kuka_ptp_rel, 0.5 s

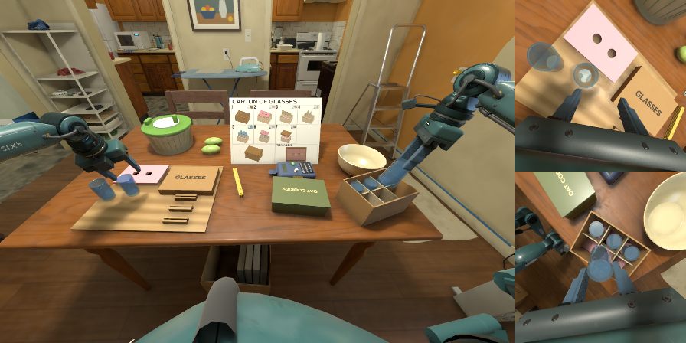R joints 81 77 -65 80 -84 104 -50, 431 -497 977, 2 19 -98, 82 -56 -9, 44. L joints 98 49 -106 70 -85 63 39, 622 353 894, 33 -6 -94, 28 -95 16, 66. Torso joints 330. Base. Head -9 40. Camera 113 -14 1268, 76 -12 -64, -16 -99 0

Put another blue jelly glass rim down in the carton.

R: PTP_REL {A1 -0.48, A2 -0.43, A3 -1.38, A4 -4.19, A5 -10.19, A6 -0.14, A7 -6.13}
R: GRIP(34.0)
L: PTP_REL {A1 -0.50, A2 -2.36, A3 -2.53, A4 -4.11, A5 -6.99, A6 -1.66, A7 -1.42}
